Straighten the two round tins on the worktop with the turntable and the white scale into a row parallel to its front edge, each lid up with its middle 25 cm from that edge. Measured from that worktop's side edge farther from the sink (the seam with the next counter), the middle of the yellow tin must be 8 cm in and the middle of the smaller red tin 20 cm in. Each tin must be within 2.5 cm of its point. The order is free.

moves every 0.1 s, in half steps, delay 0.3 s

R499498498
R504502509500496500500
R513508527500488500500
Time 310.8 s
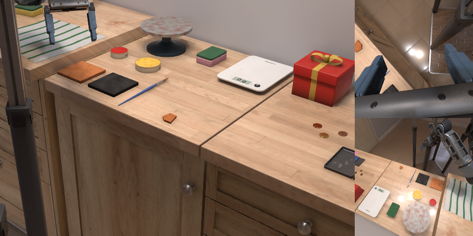C530 R438630573515585450405498468094e389623671

R522514545501480502500
R527518558503474501500
R529520564503468501500
R532520567503462501500
R531520565501460502500
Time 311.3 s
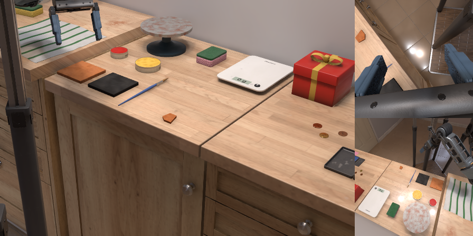C530 R441632580519585451409497459094e385625672

R528520562501460502500e465514509
R527518558503460501500e471512507
R526516556503460501500e478506504
R525516555503460503500
R523516555503460503500
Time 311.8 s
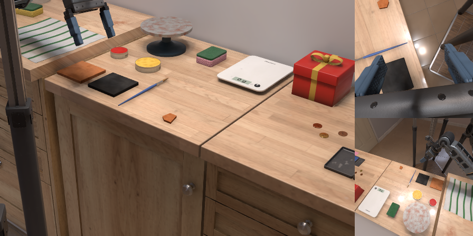C530 R449638598533586461428496431094e374628677

R523514555503460501500
R523516555503460501500
R522516552503460501500
R523516553503460501500
R521516556503460501500
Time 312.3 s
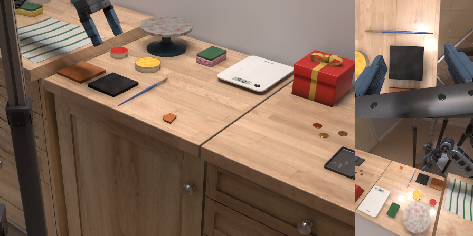C530 R456643613543588477458497409094e369628678

R521516556503460501500
R523516555503460501500e503508497
R524520557501460504500
R524524557501460504500
R524528557503460501500
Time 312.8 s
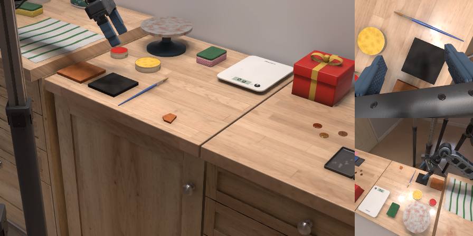C530 R463648627546588495493498400094e367629679

R526534556503462501500
R530540555503464501500
R532544550503468501500
R529548542503474501500
R526546533503484501500
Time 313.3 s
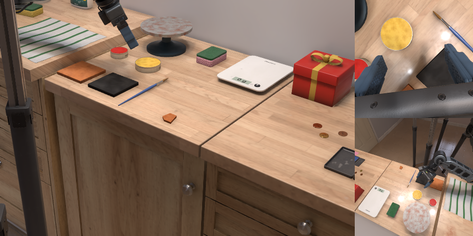C530 R470656643543590512528499404094e369631677

R521540522
R515530511
R510520505
R505508502
R502500499
